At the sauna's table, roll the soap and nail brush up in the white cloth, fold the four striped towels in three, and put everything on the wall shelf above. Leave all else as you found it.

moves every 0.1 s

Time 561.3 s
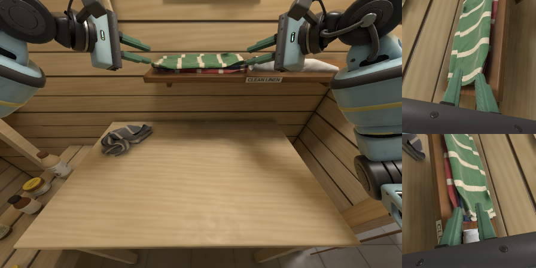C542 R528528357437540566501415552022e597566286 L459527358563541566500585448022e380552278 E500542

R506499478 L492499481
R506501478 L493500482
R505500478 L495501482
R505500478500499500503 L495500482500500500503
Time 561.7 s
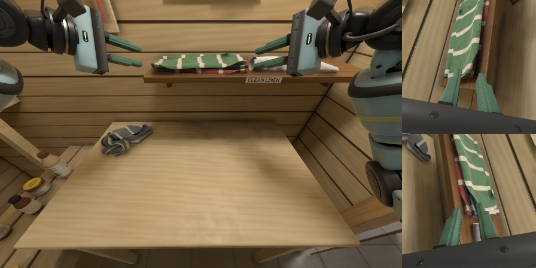C542 R531527347437540566501415552025e601568283 L455527348563541566500585448025e375553273 E500542

R503500482 L497500485
R502500487 L499500490
R501500493 L500500495
L500500499
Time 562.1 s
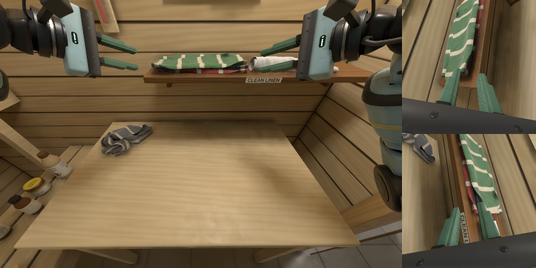C542 R532527340436540566500415552028e604569281 L455527344563540566500585448028e373553271 E500542

hold
hold
B496501500
B486504500
B472508499
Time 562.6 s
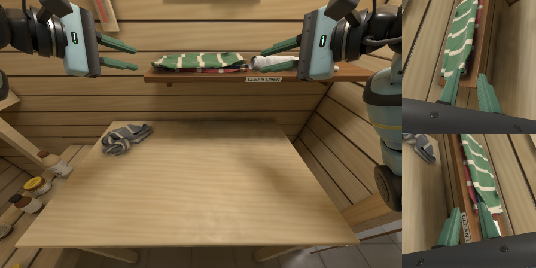C542 R532528340436541565500415553028e604569280 L455527344563541566500585447028e372553270 E500542

B458512499
B448515499
B444516499
B445515499
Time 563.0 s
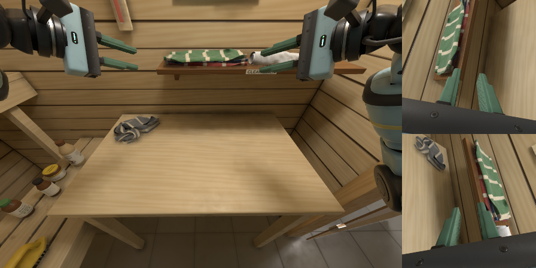C542 R532527340436540566500415552028e604569281 L455527344563540566500585448028e373553271 E500542

B451513500
B461511500
B474508499
B488503499
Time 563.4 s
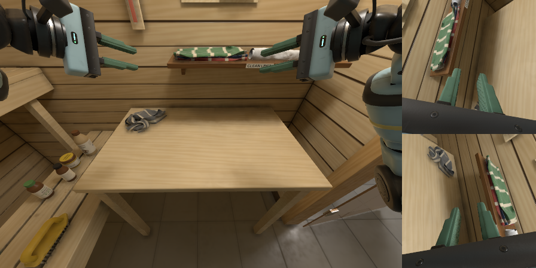C542 R532527341436540566500415552028e604569282 L455526344563540566500585448028e373553272 E500542

hold
hold
hold
hold
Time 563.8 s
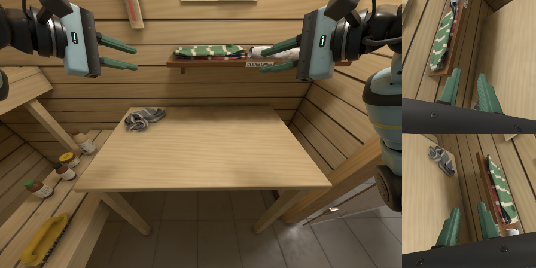C542 R532528341436540566500415553028e604569280 L455527344563541566500585447028e372553271 E500542

hold
L500500500
hold
hold
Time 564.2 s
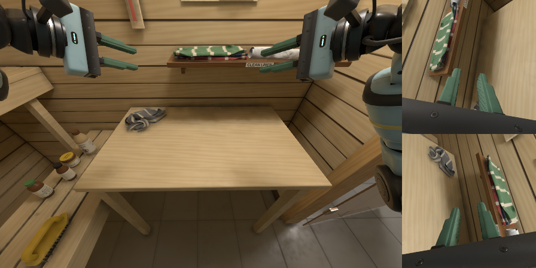C542 R532527340436540566500415553028e604569281 L455527344563541566500585448028e373553271 E500542

hold
L495504501498498499500
L489509502495496497500
L483514503492494495500
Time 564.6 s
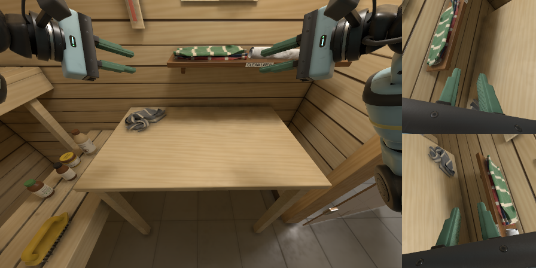C542 R532527340436540566500415553028e604569281 L451529344562542567505582444028e371554270 E500542

L479518504490492494503
L476521506489491493500
L476523507488491493500
L476525508488490494500
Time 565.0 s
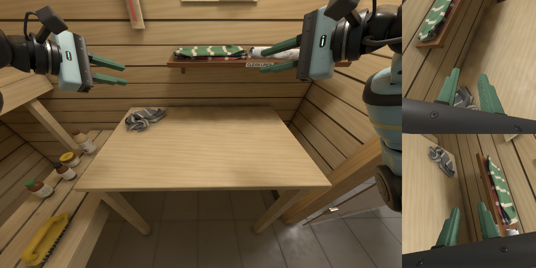C542 R532527340436540566500415553028e604569281 L441539347557547567521570432031e368557265 E500542

L476526508489491494500
L476527509489491494500
L476527510488491493503
L477528510488491493500
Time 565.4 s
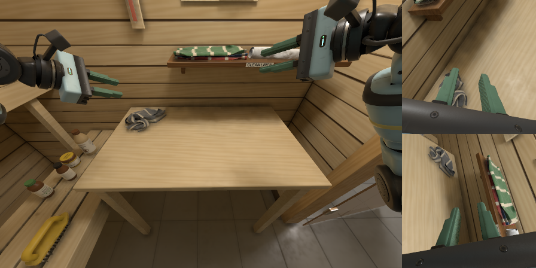C542 R532527340436540566500415553028e604569281 L431550351553553566537555425034e365560260 E500542

L477529511489491494500e496504493
L477530511489491494500e496504493
L476530511490491493500e497506494
L477532512490492493500e498508494
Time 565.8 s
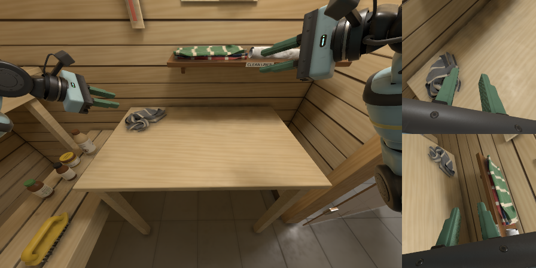C542 R532527340436540566500415553028e604569281 L421563356550559564552538424034e363562257 E500542

L477533514491492493503
L477535516491492492500
L477537517491493492503
L477538518491493493500
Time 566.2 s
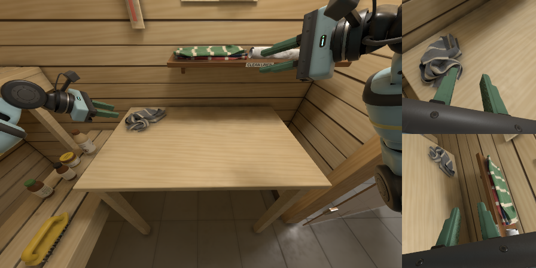C542 R532527340436540566500415553028e604569281 L411579362550561561564521426037e364567257 E500542

L477539519491493493500
L477540520491492492500
L478540520492492492500
L482533517493494494503
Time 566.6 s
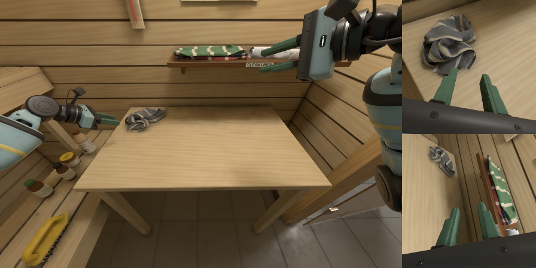C542 R532527340436540566500415553028e604569281 L401596371551563558573504432041e370572262 E500542

L487524513495496496500
L493512507
hold
hold
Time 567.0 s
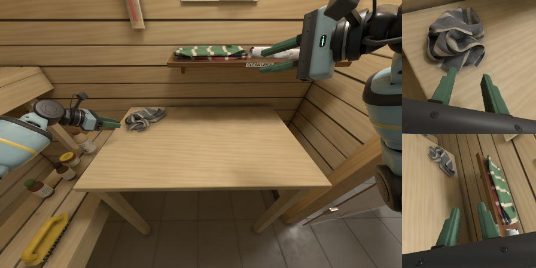C542 R532527340436540566500415553028e604569281 L399601373551564557575500433040e373574265 E500542

hold
B501500500
B510500500
B524501501
B535502501
